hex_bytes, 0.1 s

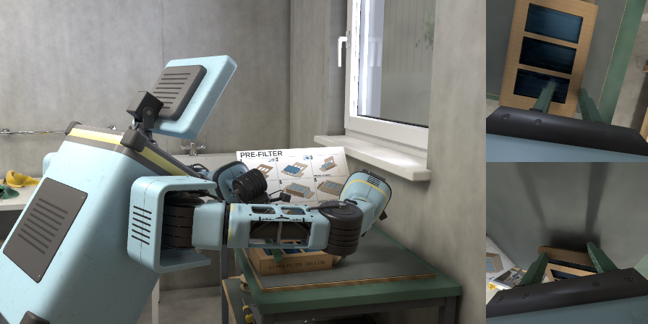R 263 472 1273, -37 90 22, 32 35 -88, 75. L 82 467 1192, 32 94 8, 19 2 -98, 46. Base. Camera 1294, 0 17 98, 100 1 0

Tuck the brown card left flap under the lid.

7E47FA8187B27F67BA5098008008008008008009E0800800800
